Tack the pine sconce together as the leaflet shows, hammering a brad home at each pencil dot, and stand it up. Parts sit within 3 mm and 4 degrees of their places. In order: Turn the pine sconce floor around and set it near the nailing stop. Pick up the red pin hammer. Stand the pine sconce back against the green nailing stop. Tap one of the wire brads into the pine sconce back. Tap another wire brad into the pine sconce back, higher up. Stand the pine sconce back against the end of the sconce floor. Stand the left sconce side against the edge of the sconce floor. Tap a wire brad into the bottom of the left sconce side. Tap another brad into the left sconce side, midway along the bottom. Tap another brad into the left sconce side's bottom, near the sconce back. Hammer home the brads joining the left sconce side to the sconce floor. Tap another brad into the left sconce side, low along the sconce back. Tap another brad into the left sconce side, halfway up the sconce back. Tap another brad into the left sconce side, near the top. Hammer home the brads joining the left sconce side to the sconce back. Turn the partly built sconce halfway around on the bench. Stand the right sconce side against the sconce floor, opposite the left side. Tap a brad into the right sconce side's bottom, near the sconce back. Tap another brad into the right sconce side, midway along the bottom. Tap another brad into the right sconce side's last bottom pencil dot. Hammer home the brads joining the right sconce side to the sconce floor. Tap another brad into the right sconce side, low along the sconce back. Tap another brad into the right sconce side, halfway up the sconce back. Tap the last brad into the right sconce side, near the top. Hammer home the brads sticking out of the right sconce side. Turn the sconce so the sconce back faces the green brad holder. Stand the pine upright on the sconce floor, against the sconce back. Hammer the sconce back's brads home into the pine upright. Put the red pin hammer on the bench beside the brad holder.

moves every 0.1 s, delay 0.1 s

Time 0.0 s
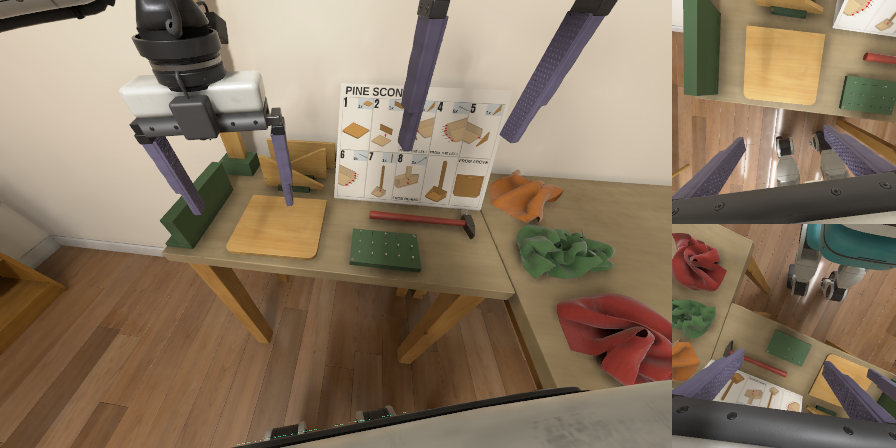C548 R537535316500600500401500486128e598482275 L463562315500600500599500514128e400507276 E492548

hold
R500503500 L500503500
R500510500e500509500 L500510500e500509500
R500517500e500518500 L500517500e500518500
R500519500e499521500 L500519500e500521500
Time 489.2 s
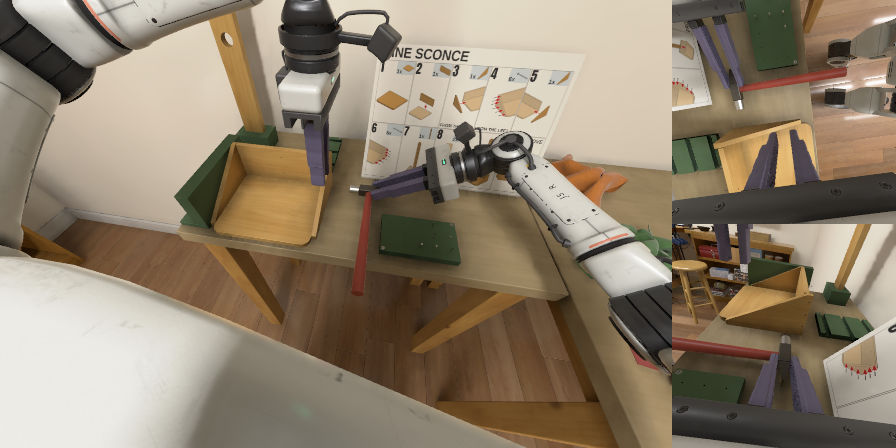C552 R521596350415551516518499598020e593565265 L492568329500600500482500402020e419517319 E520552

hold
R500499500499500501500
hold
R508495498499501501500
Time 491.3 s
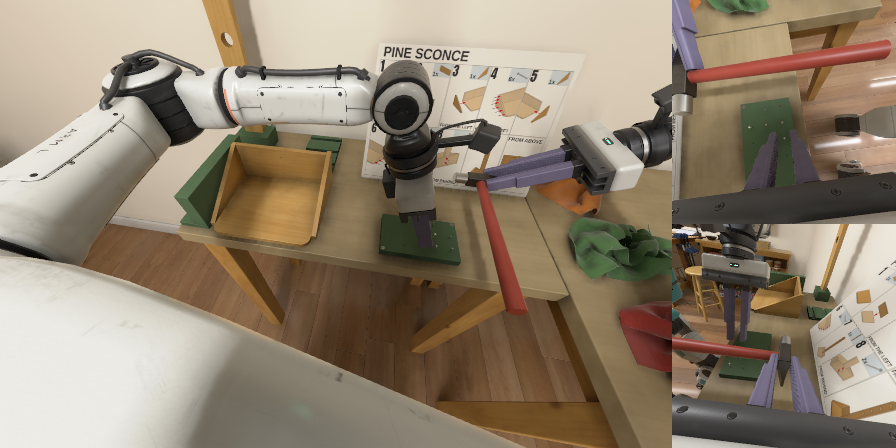C552 R573575335415550518521500598020e614553251 L542591311537593493482500402020e443533324 E520552

L500511500
L500514501
L500511501
L500507500
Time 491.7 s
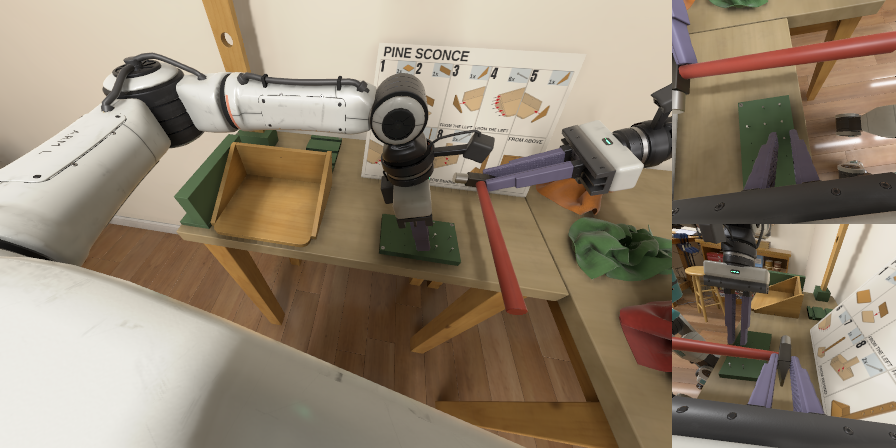C552 R573575335415550518521500598020e614554251 L542595311537593493482500402020e442534324 E520552

R500499499
hold
L500499500500500500480
hold
hold
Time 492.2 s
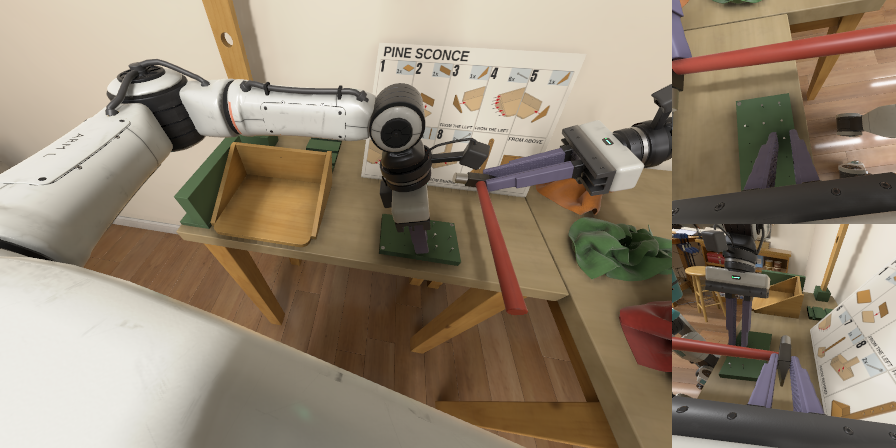C552 R573575335415550518521500598020e614554251 L542597311537593493482500402020e442535324 E520552

hold
hold
hold
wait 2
L499490500
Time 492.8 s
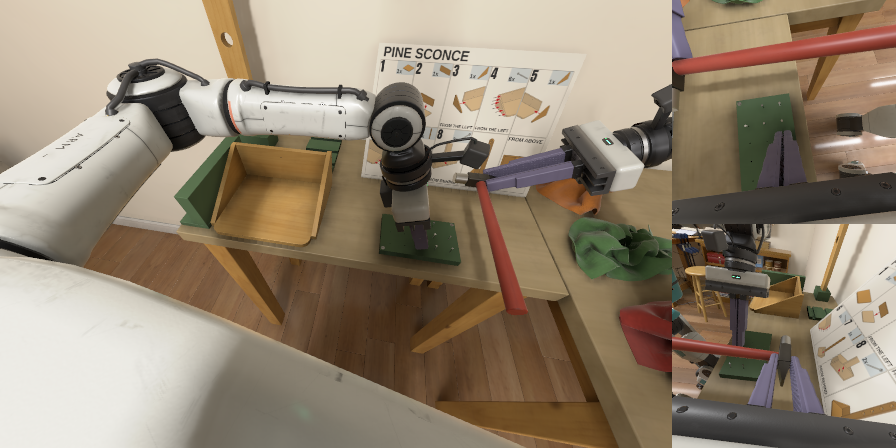C552 R573575335415550518521500598020e614554251 L542596311537593493482500402002e442535324 E520552

L497480504500500501500
L489483518501500505500
L480492533502500509500
L474497541502500512500
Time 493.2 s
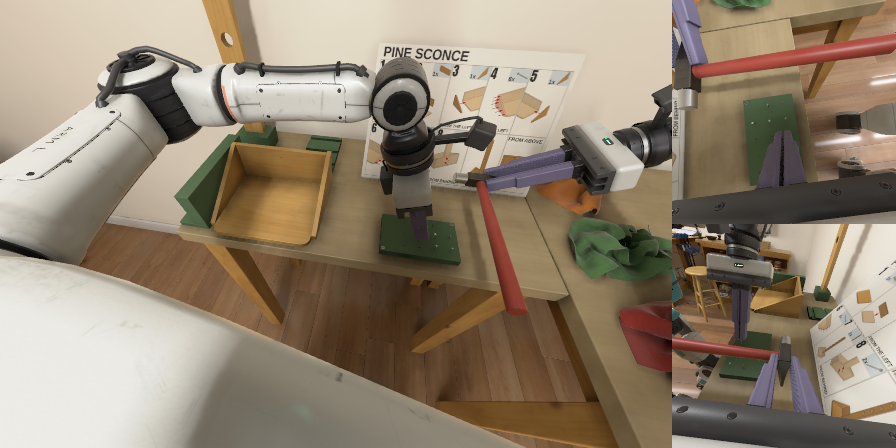C552 R573575335415550518521500598020e614554251 L540591315534594494482500402002e442532324 E520552

L472498544502500513500
L472497545503500513500e507487499
L472497545503500512500e508487499
L473498543503500512500
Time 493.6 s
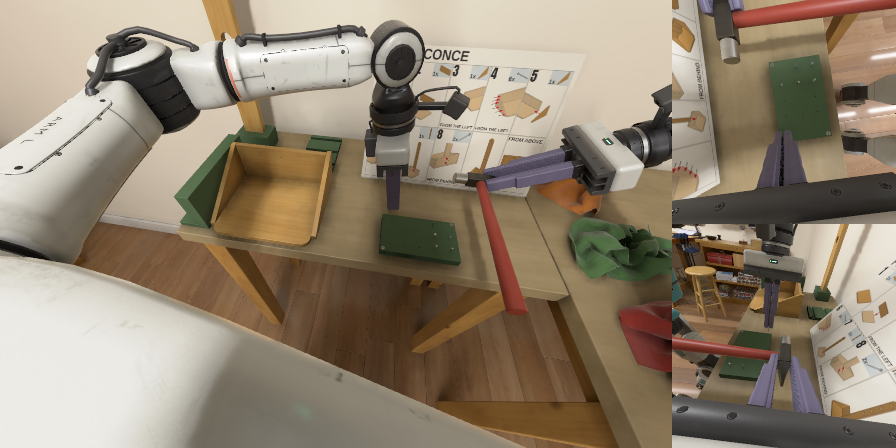C552 R573575335415550518521500598020e614554251 L528589334516599496482499402002e443528324 E520552

L474500539503500511500
L476508527502500507500
L478516515502500504500
L480520508
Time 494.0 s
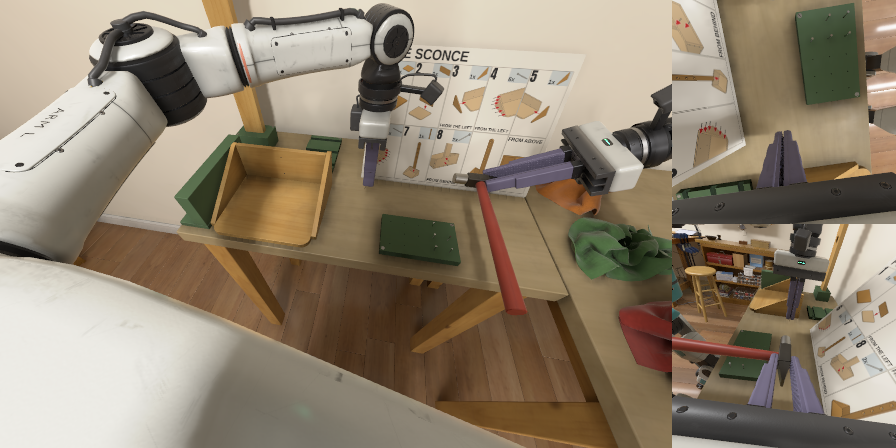C552 R573575335415550518521500598020e614554251 L517590350501600499482499402002e445526323 E520552

L485520504
L495517501
L503514499
L505514499
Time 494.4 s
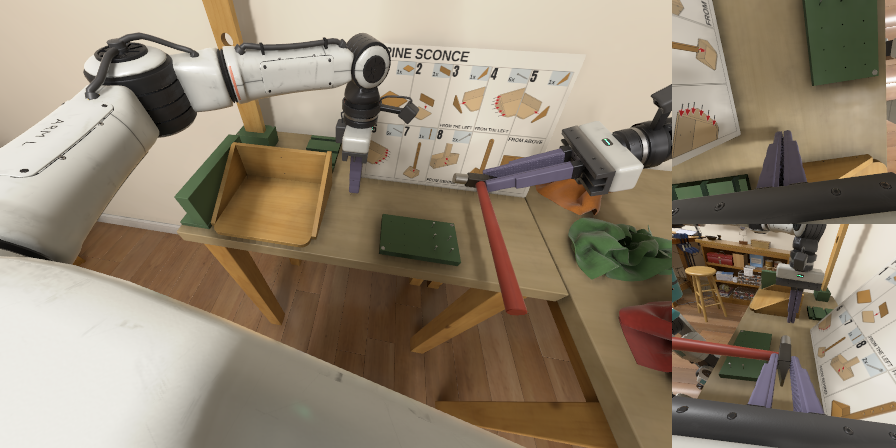C552 R573575335415550518521500598020e614554251 L511599352500600500481500402002e441530324 E520552

L504516499e506503500
L503509499e503501500
hold
L501500500
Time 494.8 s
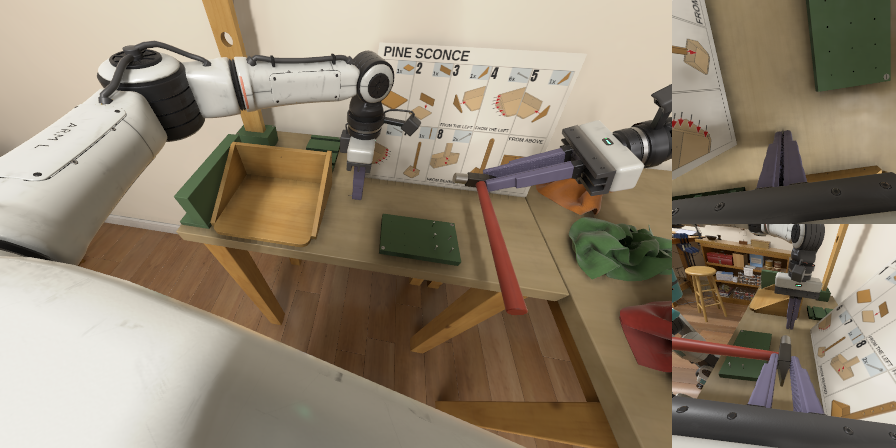C552 R573575335415550518521500598020e614553251 L513603352500600500482500402002e443531324 E520552

hold
L500500500500500500510
L500500500500500500506
L500500500500500500508
hold
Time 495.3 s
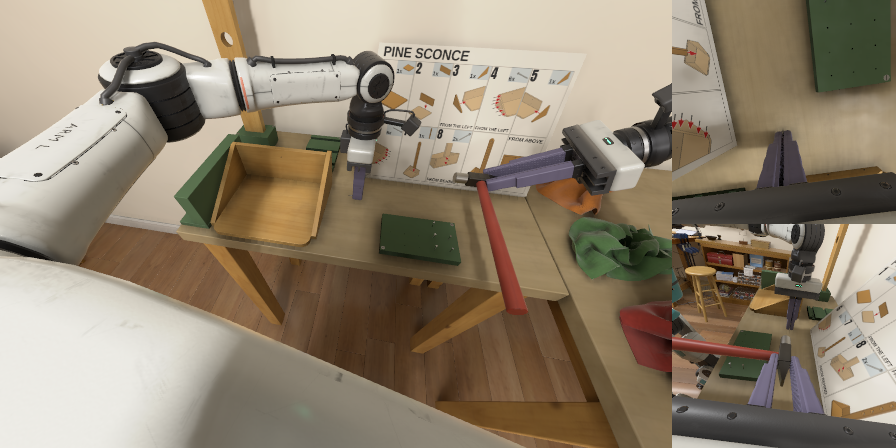C552 R573575335415550518521500598020e614553251 L513603352500600500482500402002e443532324 E520552

hold
hold
hold
hold
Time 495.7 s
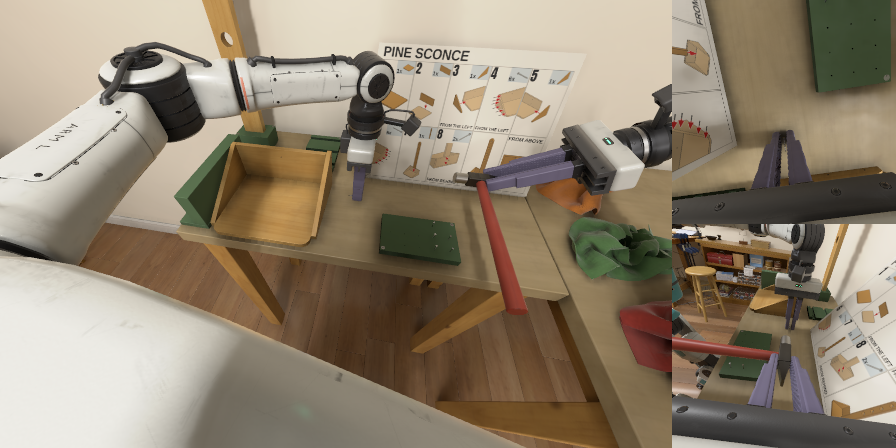C552 R573575335415550518521500598020e614553251 L513603352500600500482500402010e443532324 E520552

L499500500
L493500501
L487500502
L490501502
L497502501
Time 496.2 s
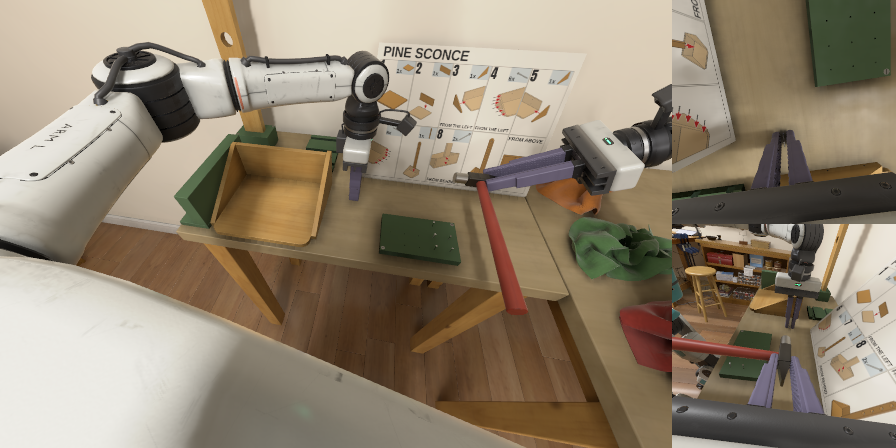C552 R573575335415550518521500598020e614554251 L510603352500600500482500402010e440532324 E520552

hold
hold
L500502500500500500490
hold
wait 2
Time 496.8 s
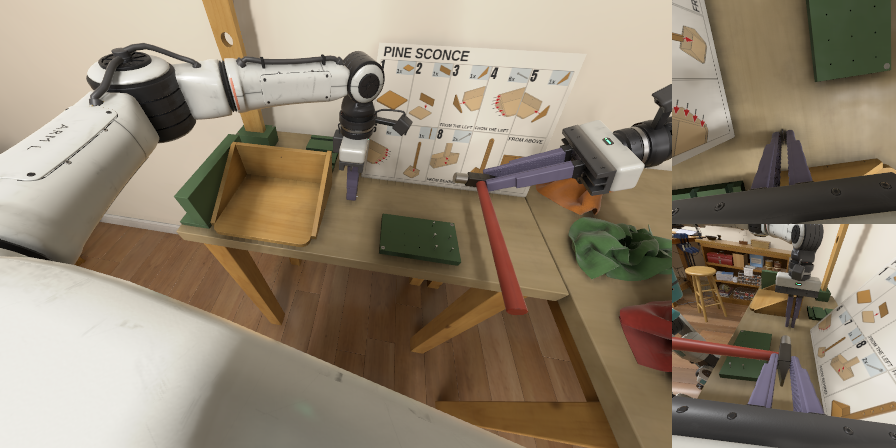C552 R573575335415550518521500598020e614554251 L509603353500600500481500402010e440532324 E520552

hold
hold
L494494499
R496501502 L487489497
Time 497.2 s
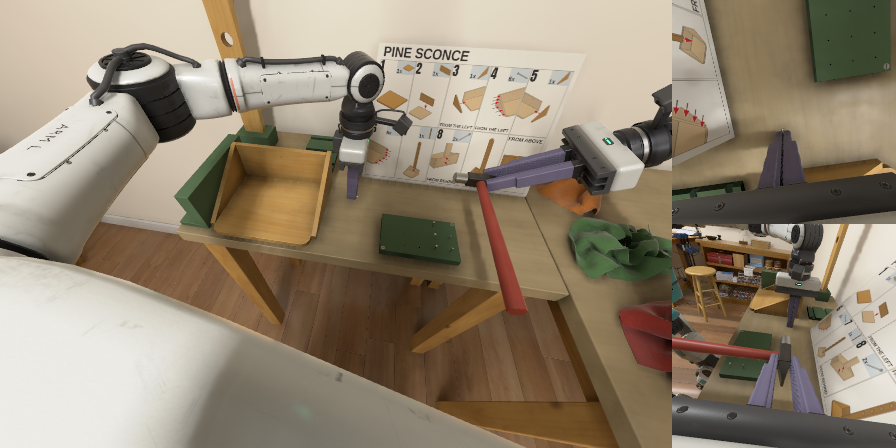C552 R573575335415550518521500598020e614554251 L509603352500600500481500402001e440532324 E520552

R476507508 L479491489500500502500
R454514515 L475498483500500503500
R444518519 L483501488500500502500
R444518519 L494501496500500501500
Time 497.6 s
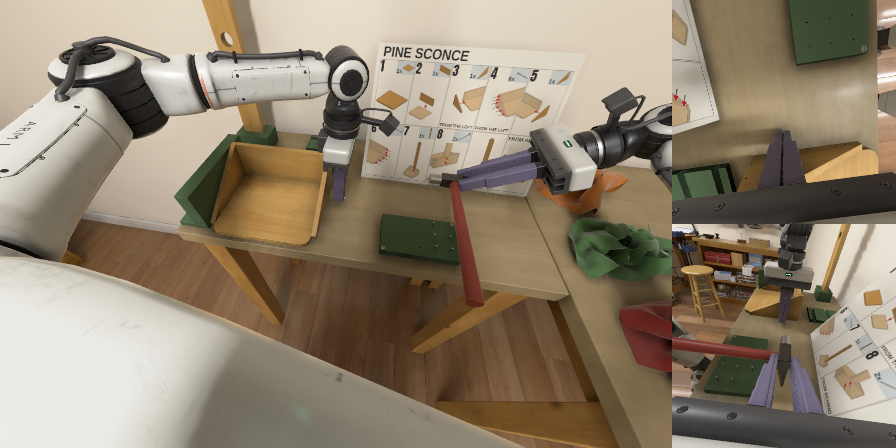C552 R559579340416550518521500598020e611556253 L500601348497600501481500402001e431530323 E520552

R449519516
R453520514
R457524511
R464526508
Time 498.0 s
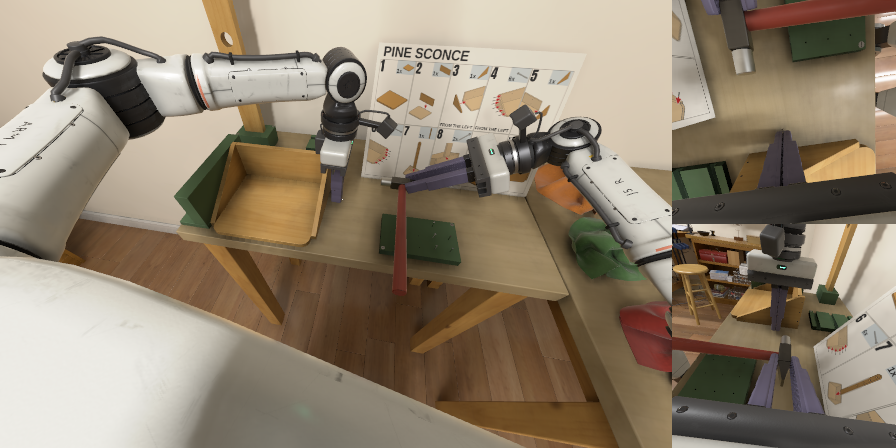C552 R536588347415550518520500598020e602562260 L499601347497600501481500402001e430530323 E520552

R480516504
R495505501
R501500499
hold
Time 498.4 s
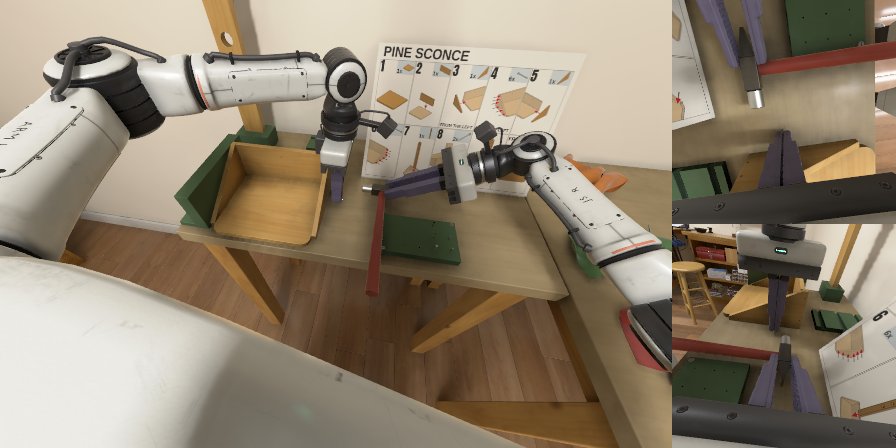C552 R529595349415550518521500598020e597565262 L499601347497600501481500402001e430530323 E520552

R499499500 L500500501
R490499502 L499502509
R481499503 L498504518e506499501
R478499504 L497503516
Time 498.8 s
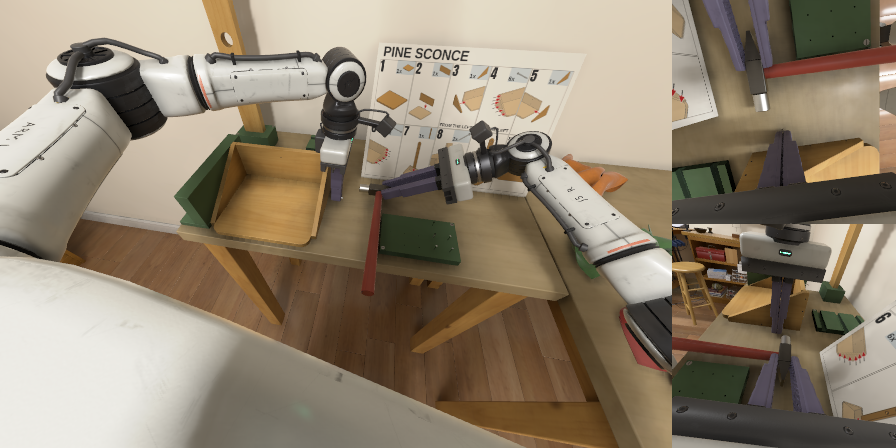C552 R526595349415550518521500598020e596565263 L499602350497600500481500402001e430531323 E520552

R481500503499499501500 L497501509
R488505501 L495501504
R495511501 L495501502
R497513500 L497500500
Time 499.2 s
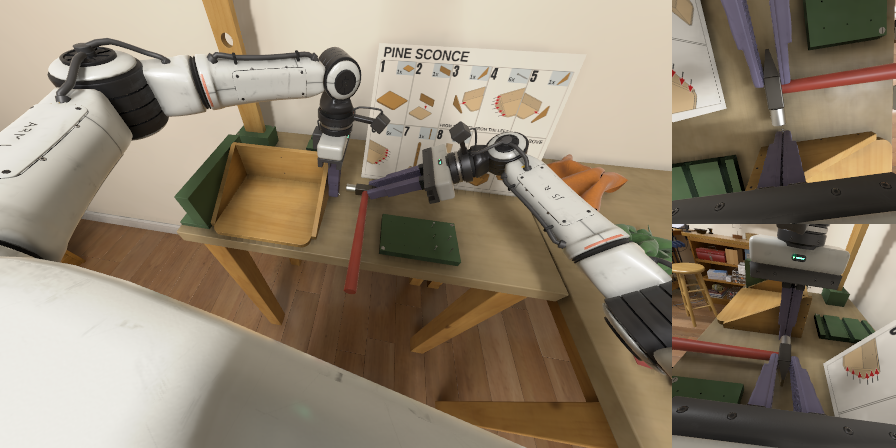C552 R519597350415550517520500598020e592566265 L498602354497600500481500402001e431531323 E520552

R498512500
R499507500
hold
hold
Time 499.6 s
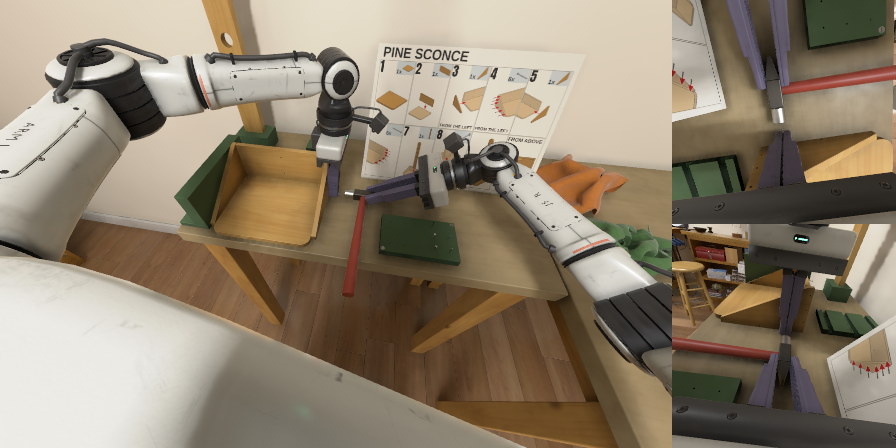C552 R518601350415550517520500598020e590568265 L497602354497600501481500402001e430531323 E520552

R495500500
R490501500
R487500501
R487499501
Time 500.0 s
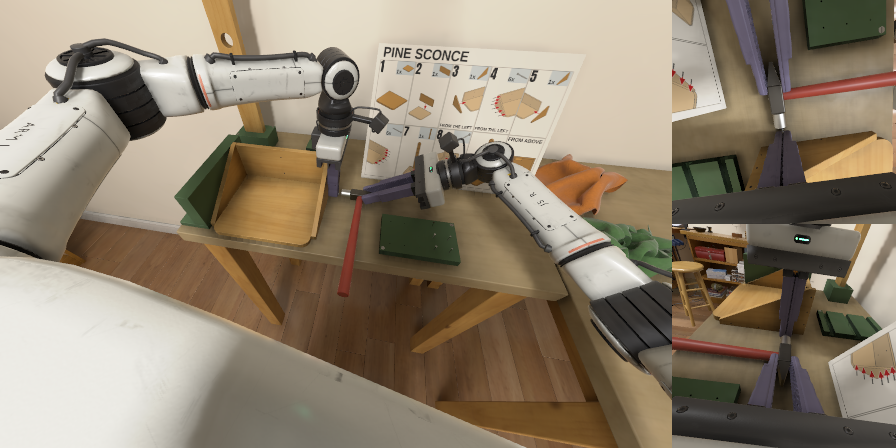C552 R516601351415550517520500598020e589568266 L497602354497600501481500402001e430531323 E520552

R487498501
R483498501
R483498501
R485498500
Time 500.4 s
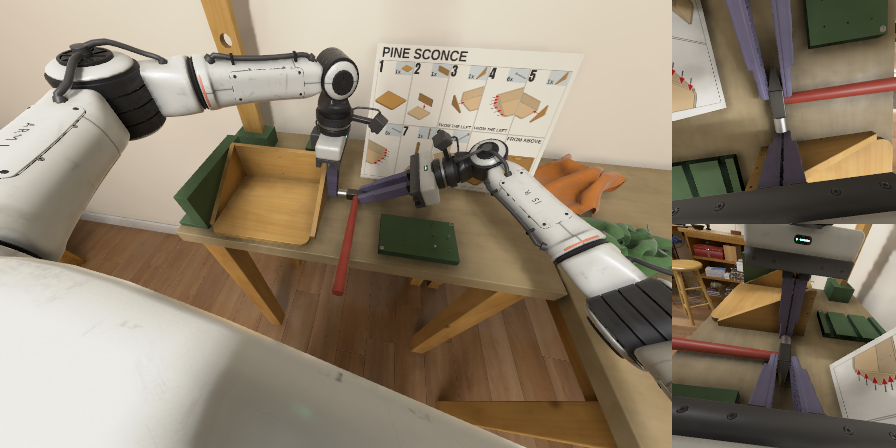C552 R514601351416551517520500598020e588568267 L496602354496600501482500402001e430531323 E520552

R488499500 L499500500
R492500499
R494500499 L499500500
hold
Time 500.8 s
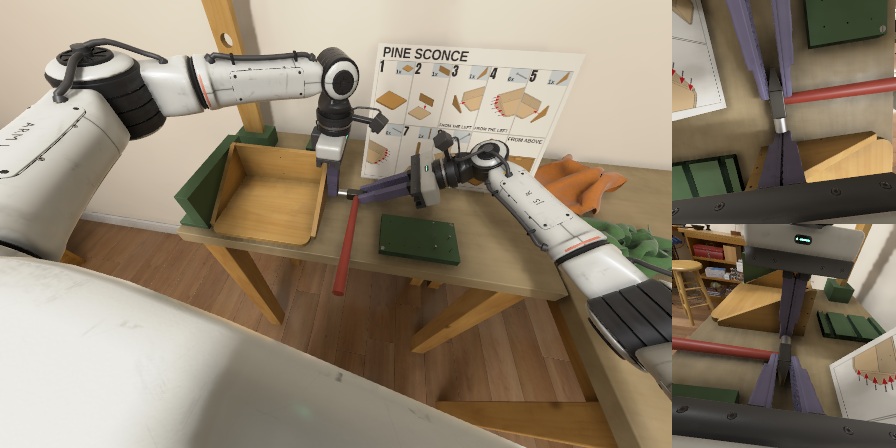C552 R514601351416551517520500598020e589568266 L497602354497600501481500402001e430531323 E520552

hold
L498500500500500501533
hold
hold
hold
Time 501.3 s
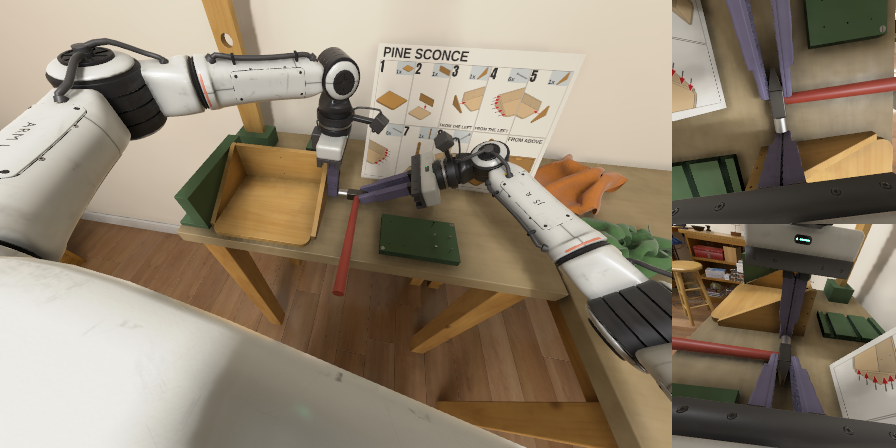C552 R515601351415550517520500598020e589568266 L497602354497600501481500402001e430531323 E520552

hold
hold
hold
L498501500500500500500
hold
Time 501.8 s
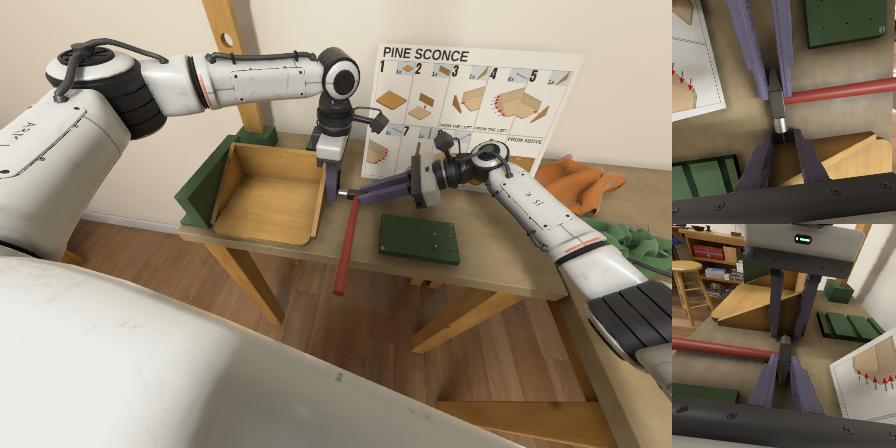C552 R515601351415550517520500598020e589568266 L497602354497600501481500402034e430531323 E520552

hold
L498500501
hold
R495500499
L502500500
L507500499
L512500498
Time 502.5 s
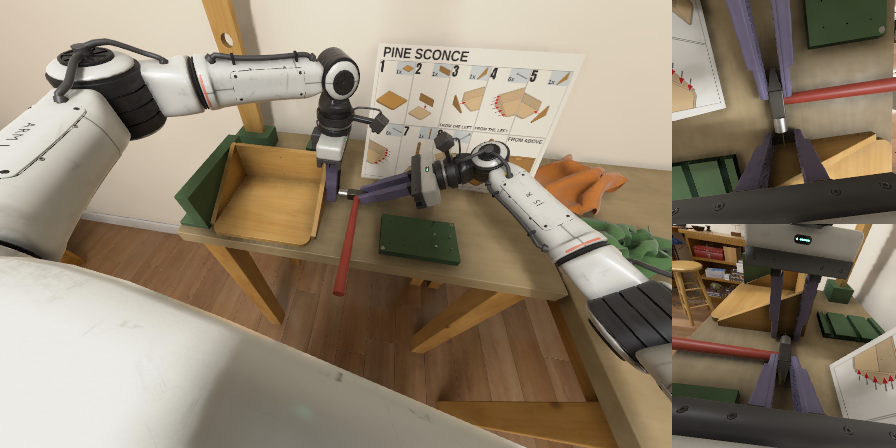C552 R515601351415550517520500598020e589568266 L497602354497600501482500402034e430531323 E520552

L514500498
L512500498
L510501498
L507501499
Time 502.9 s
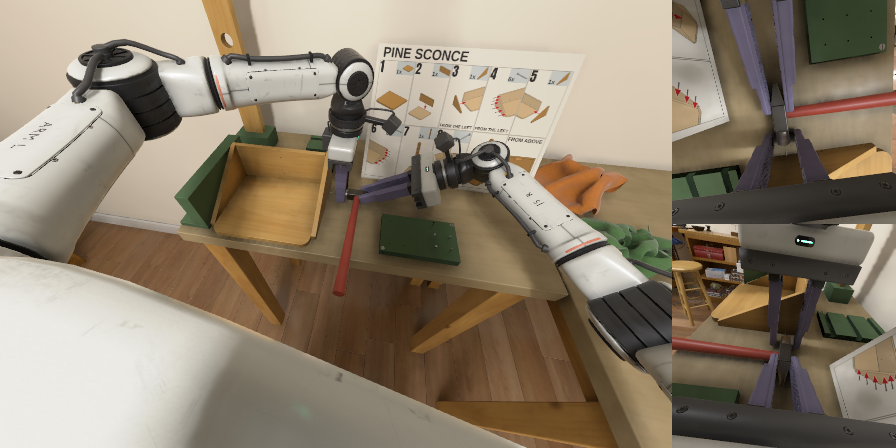C552 R515601351415550517520500598020e589568266 L503602353496600501481500402034e435531324 E520552

L503501500
hold
L499500500500500500466
hold
hold
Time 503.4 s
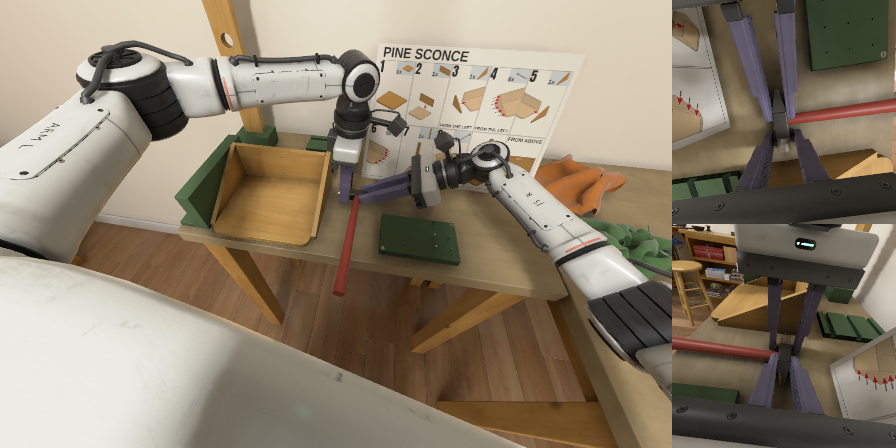C552 R515601351415550517520500598020e589568266 L505603352496600501481500402034e437531324 E520552

hold
hold
R495500500
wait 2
R494499500
R492499501 L499500501
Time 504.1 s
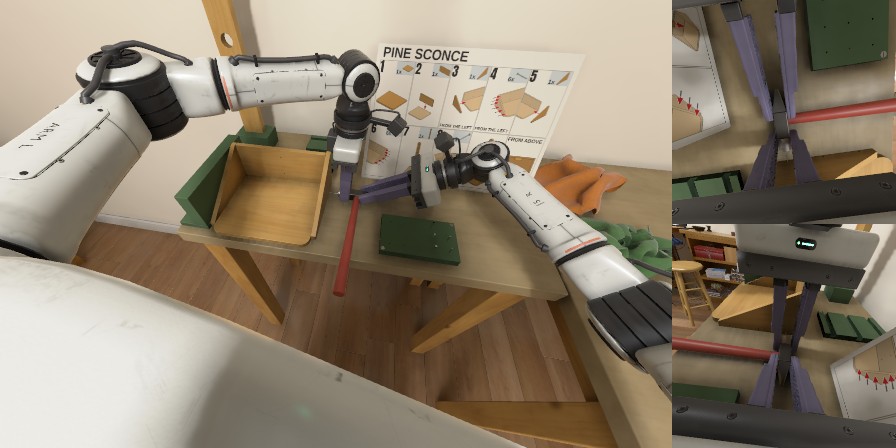C552 R515601351415550517520500598020e589568266 L505603352496600501482500402020e437531324 E520552

R490499501 L498500501
R489499501
R489499500
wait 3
R486498501
R483498501
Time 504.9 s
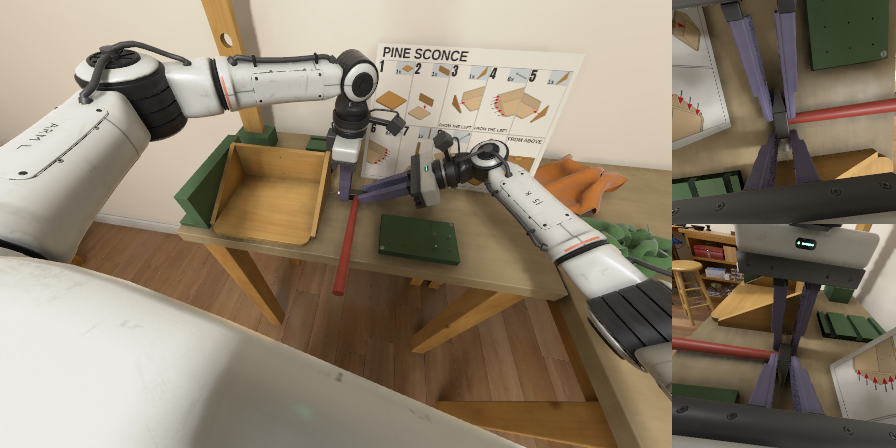C552 R514601351416551517520500598020e588568266 L504603353497600501481500402020e437531324 E520552

R479497501 L497500500
R476496501 L496500500
R477496500
L498500500
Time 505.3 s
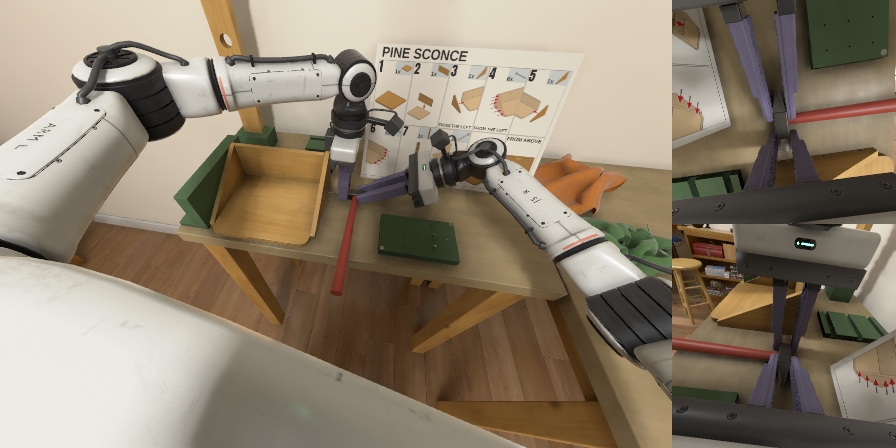C552 R513601351416552517520500598020e587567267 L503603353497600501481500402020e435531324 E520552

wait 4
L496500501
hold
hold
R475496501
R473496501
R471495501 L496500501
R470495501
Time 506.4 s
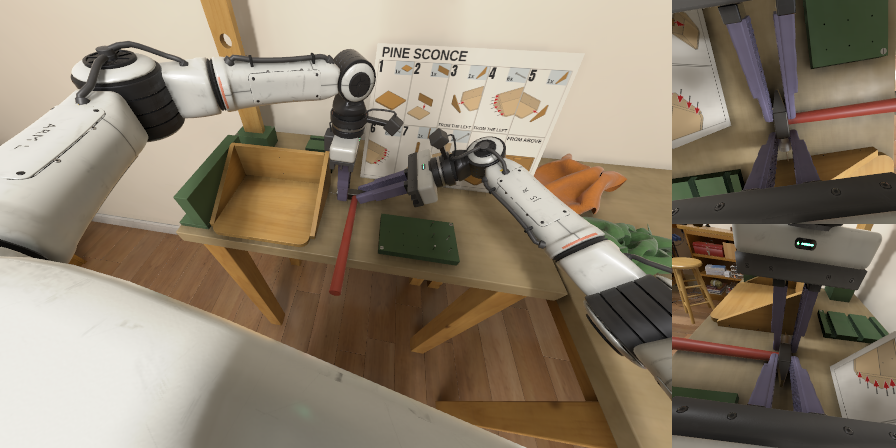C552 R513601351417553517520501598020e587567267 L503603353497600501481500402020e435531324 E520552

R470495501 L496500501
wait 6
R470495501
hold
hold
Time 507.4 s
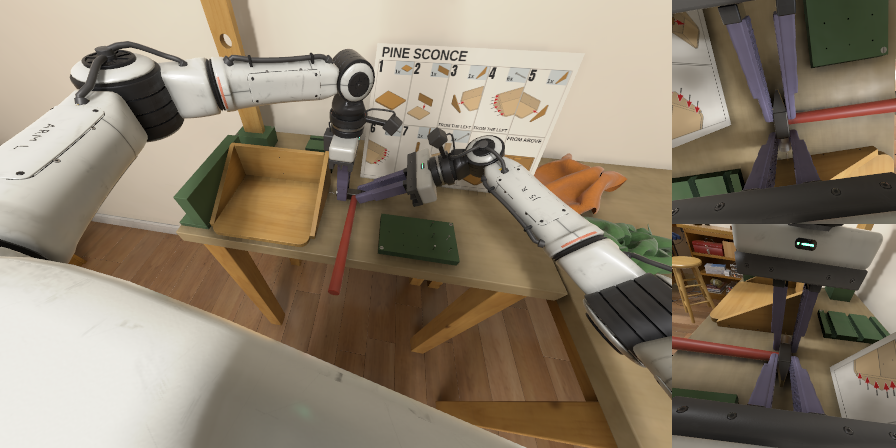C552 R513601351417553517520501598020e587567268 L503603353497600501481500402020e435531324 E520552

hold
hold
hold
hold
hold
hold
L496500500
hold
hold
R470495501
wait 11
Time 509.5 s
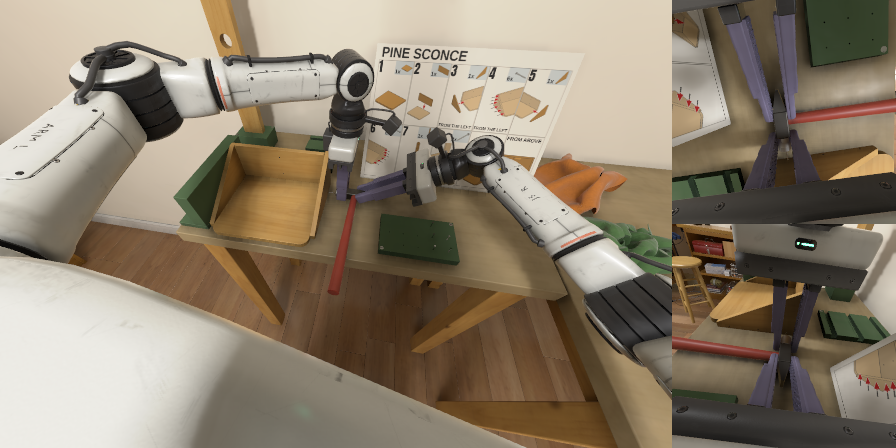C552 R512601351417553517520500598020e587567268 L503603353497600501481500402020e434531324 E520552

L496501501
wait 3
R470495500
hold
hold
R478496500
R486497500
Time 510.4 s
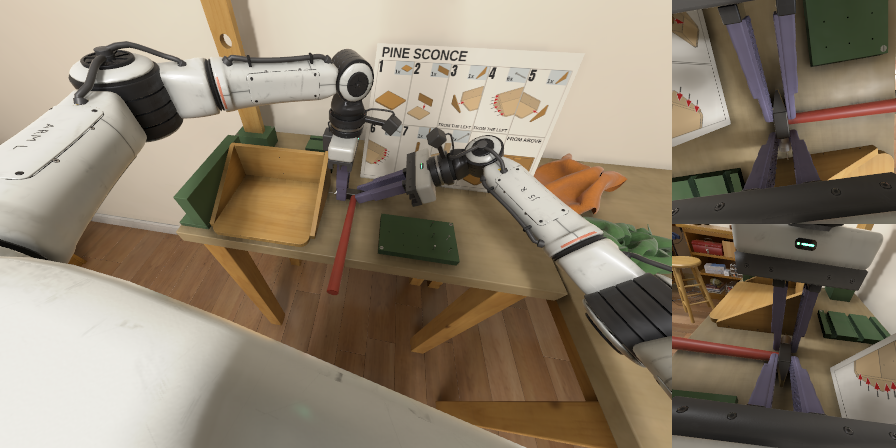C552 R512601351417553517520500598020e587567268 L503603353497600501480500402021e434531324 E520552

R493499500
R500500499 L496501501500499500515
R505500499 L496500501
R509501499 L497500501
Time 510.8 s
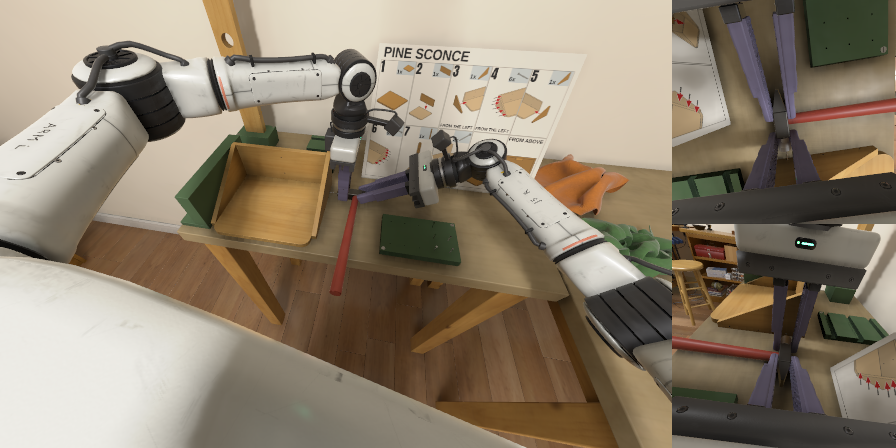C552 R514601351415551517520500598020e588567267 L504603353497600501481500402021e436531324 E520552

R509501499
L502500499
R502501500
R501501500
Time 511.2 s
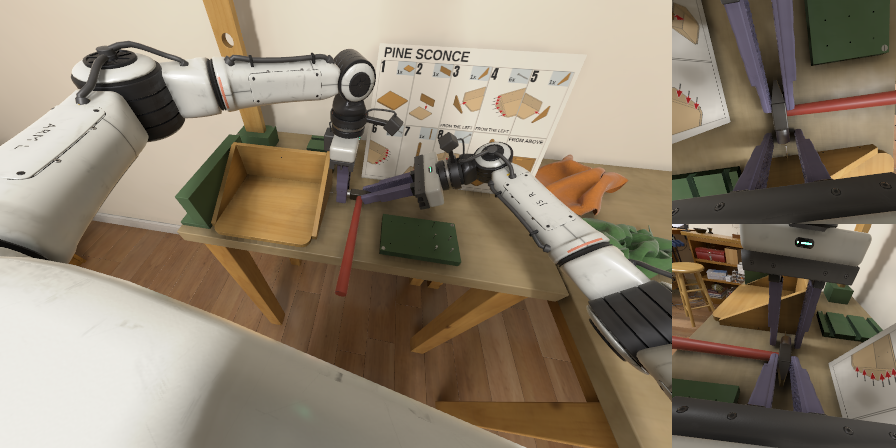C552 R516601351415549517520500598020e589568266 L503603353497600501481500402036e436531324 E520552

hold
R499501500 L499500501
hold
hold
hold
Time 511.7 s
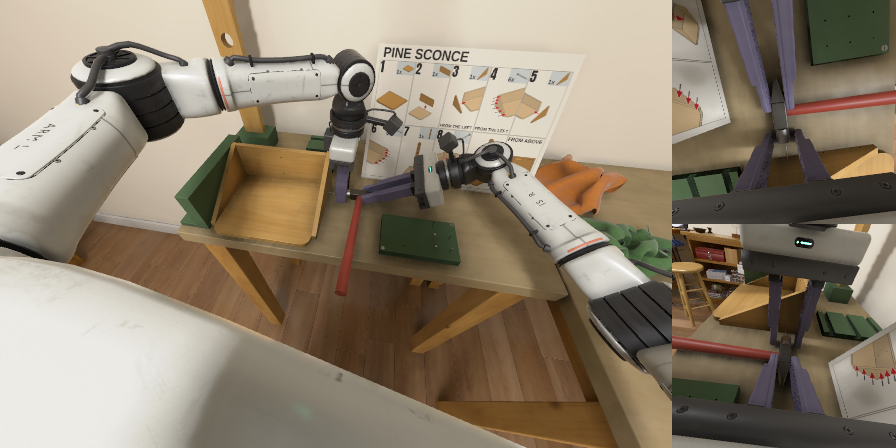C552 R516601351415550517520500598020e589568266 L503603353497600501481500402036e436531324 E520552

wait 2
L502501500
L503501500
hold
L500500500
hold
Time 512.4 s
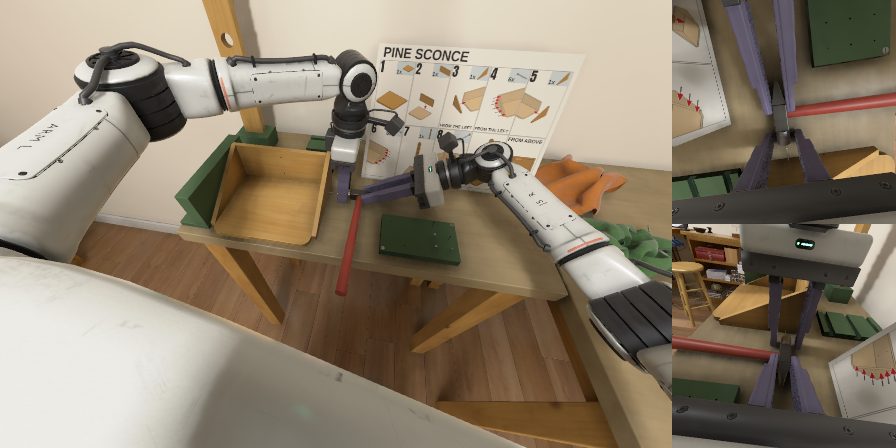C552 R516601351415550517520500598020e589568266 L504603353497600501481500402036e437532324 E520552

R500500500 L500499500
R506490499500499500500 L502487500
R514477498500497500500 L504472499499500499500e502484499
R524465493 L505463498499500498500
R533463488 L505463499
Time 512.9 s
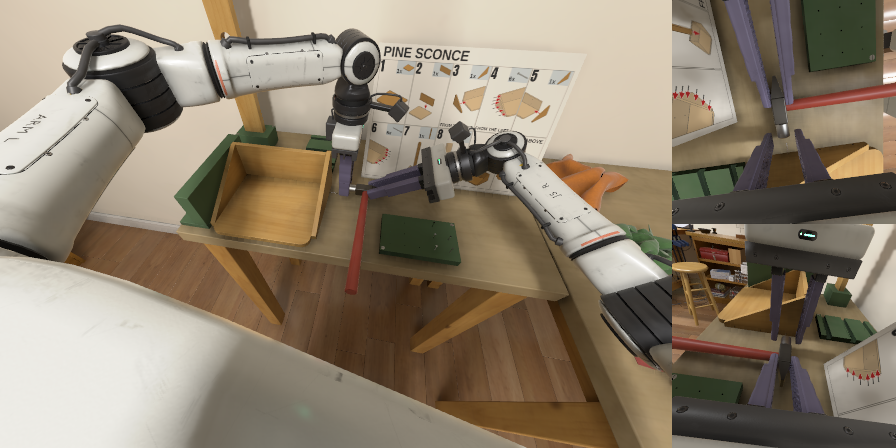C552 R521594350415550515517500599020e591565266 L505594353498600500481500402036e437528323 E520552

R536464483 L508465497500500498500
R535468480499499501500 L514467493499500496495
R544477481 L526477483498500493500
R559487485 L539488474498500490490e506498499
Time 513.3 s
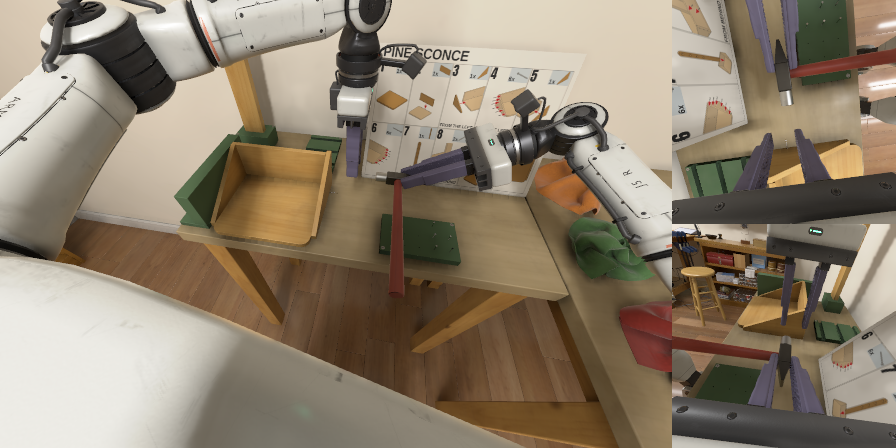C552 R537580342415550515517500599020e603560260 L510579350503600499482500402036e438522323 E520552

R566492487 L548494468498500487500e508501500
R565492488 L552495465497500485496e510505501
R564493488 L552497464497500485500e512508501
R563494488 L550499466497500486500e514510501
